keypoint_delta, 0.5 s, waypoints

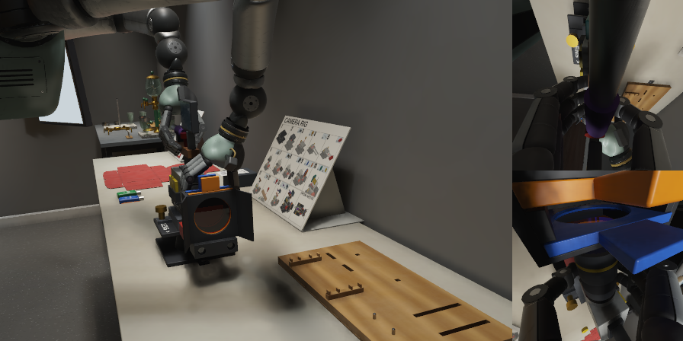R -127 267 974, -46 89 4, -85 -43 -32, 51, tips 0 -34 144, 23 34 146, 0 34 147, -23 33 146. L -179 171 1098, 11 94 -32, 94 2 35, 19, tips 0 20 144, 23 -17 146, 0 -17 146, -23 -17 146. Base. Camera 406, -1 21 98, 100 5 0

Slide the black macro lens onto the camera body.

R497500510487494496512506505t500532489i500482496m500482496r500482496 L500500500486501496513501506t500463479i500526487m500525488r500524489 B500500500
